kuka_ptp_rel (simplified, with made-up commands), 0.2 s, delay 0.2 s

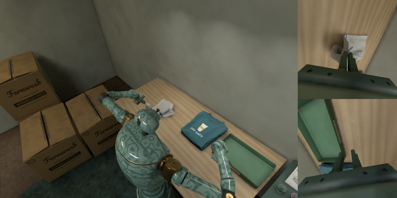R joints 70 68 -64 124 105 -106 -4, 439 -307 199, 25 0 -97, -97 -1 -25, 23. L joints 51 112 -70 112 104 -38 -77, 368 564 185, 50 1 -87, 87 0 50, 5. Torso joints 344. Base. Camera -204 -649 1428, 34 66 -67, 81 -57 -14

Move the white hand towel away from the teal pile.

L: PTP_REL {A1 -0.02, A2 -0.53, A3 -4.68, A4 -2.59, A5 2.80, A6 2.36, A7 -6.26}
L: GRIP(5.1)
